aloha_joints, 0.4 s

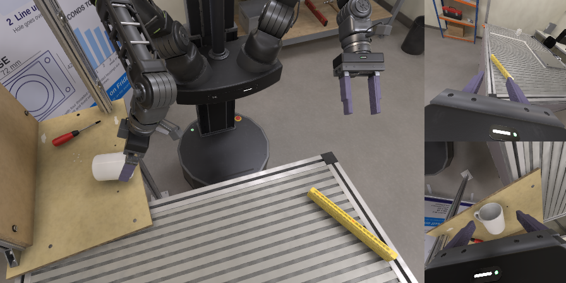R joints 23 14 24 103 -56 80 124, 461 -397 1011, -8 -49 -87, 98 -22 3, 110. L joints -33 -16 -36 136 62 0 88, 544 222 1080, 84 -23 -49, -23 -97 7, 60. Torso joints 529. Camera 873 -242 1581, -57 11 -82, 27 96 -5
[-0.576, -0.284, -0.632, 2.381, 1.090, -0.006, 1.538, 0.55, 0.393, 0.245, 0.422, 1.802, -0.978, 1.404, 2.164, 1.00, 0.529]

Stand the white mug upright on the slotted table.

[-0.567, -0.282, -0.624, 2.380, 1.091, -0.003, 1.538, 0.55, -0.243, 0.326, -0.288, 1.766, -0.904, 1.404, 2.069, 1.00, 0.529]
